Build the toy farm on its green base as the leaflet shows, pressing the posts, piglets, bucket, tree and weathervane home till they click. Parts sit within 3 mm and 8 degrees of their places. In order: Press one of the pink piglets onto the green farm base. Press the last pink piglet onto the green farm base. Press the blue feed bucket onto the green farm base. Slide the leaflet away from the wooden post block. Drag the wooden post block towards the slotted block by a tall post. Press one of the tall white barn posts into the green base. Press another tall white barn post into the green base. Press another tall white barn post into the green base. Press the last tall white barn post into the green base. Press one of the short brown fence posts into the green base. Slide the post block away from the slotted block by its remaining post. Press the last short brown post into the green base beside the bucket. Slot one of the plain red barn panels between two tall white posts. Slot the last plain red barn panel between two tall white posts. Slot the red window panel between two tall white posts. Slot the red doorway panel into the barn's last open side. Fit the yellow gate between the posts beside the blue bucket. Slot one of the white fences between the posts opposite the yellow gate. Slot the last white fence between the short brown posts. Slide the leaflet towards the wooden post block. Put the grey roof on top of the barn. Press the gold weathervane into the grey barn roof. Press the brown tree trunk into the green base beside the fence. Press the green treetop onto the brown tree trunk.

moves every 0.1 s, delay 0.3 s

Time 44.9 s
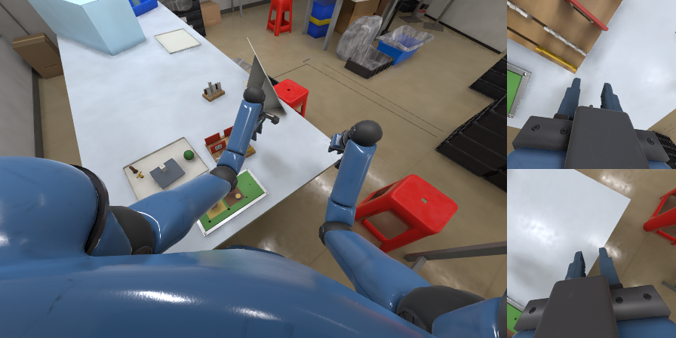C558 R588641360510589545596503472026e568642275 L508653393505599511554488583037e478627319

B501474569
B502474572
B502473575
B502472577
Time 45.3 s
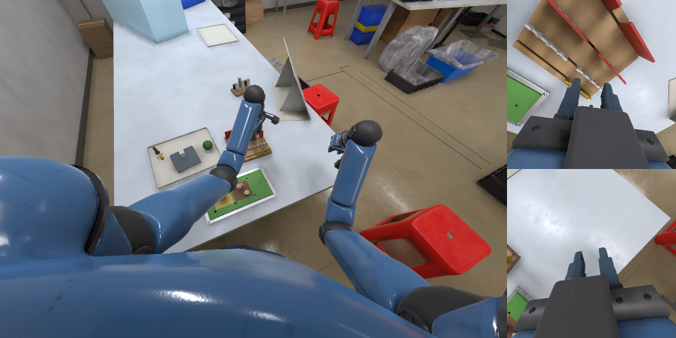C558 R588641360510589545596503472026e568642275 L508654393505599511554488584037e479627319

B502471579
B503470579
B503469581
B502469583
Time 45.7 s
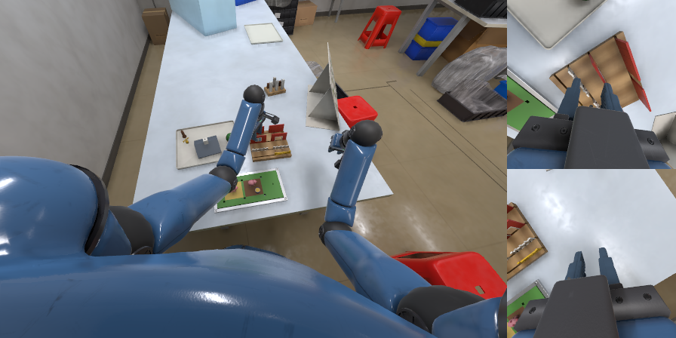C558 R588641360510589545596503472026e568642274 L508653393505599511554488584037e479627319

B502470584
B503469584
B503469584
B502469585
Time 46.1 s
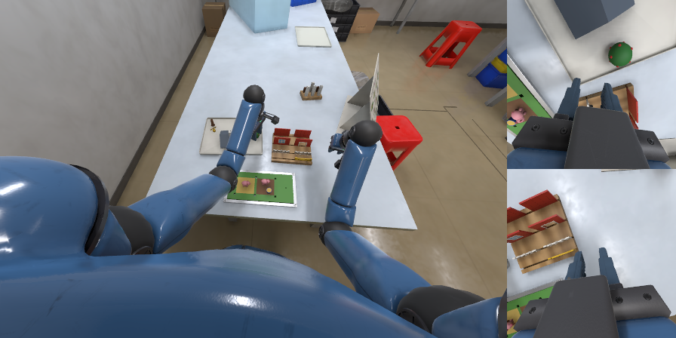C558 R588641360510589545596503472026e568642274 L507653393505599511554488583037e478627319

B502470583
B502469583
B503470582
B503470581
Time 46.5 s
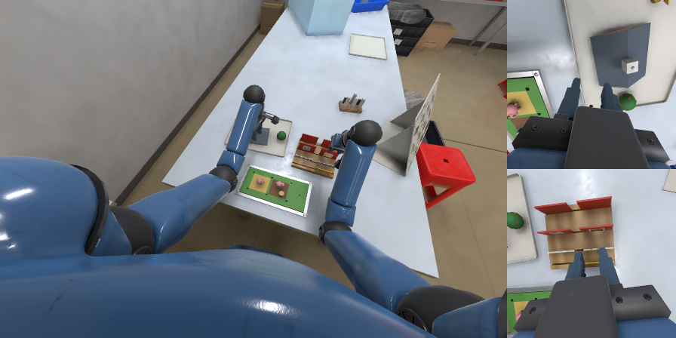C558 R588641360510589545596503472026e568642274 L507653393505599511554488583037e478627319

B502471579
B502471578
B502472575
B502473573
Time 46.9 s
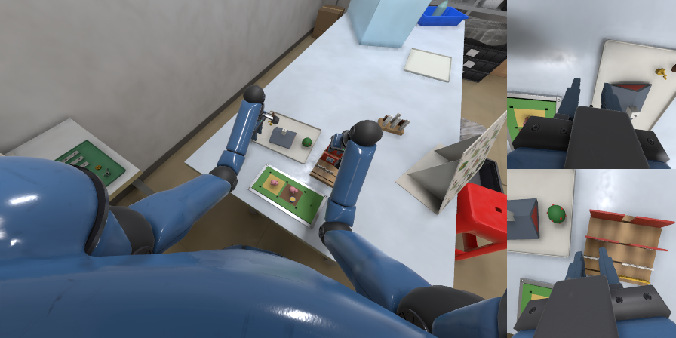C558 R588641360510589545596503472026e568642275 L507653393505599511554488583037e479627319

B501475570
B501475568
B502476564
B502477561
